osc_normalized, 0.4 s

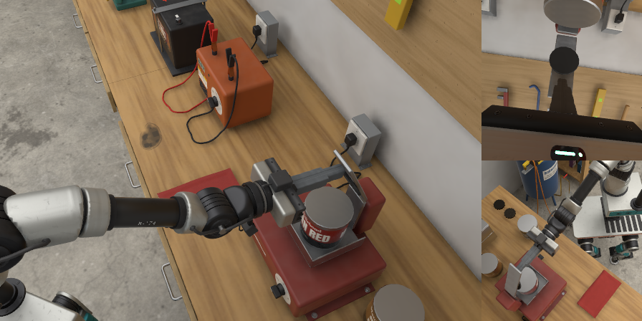R 551 551 385, 70 71 -12, -71 70 0, 0. Camera 538 22 1064, -21 57 -79, 94 35 0

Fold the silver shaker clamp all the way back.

[0.267, 0.269, 0.090, 0.060, -0.051, 0.001, 1.00]
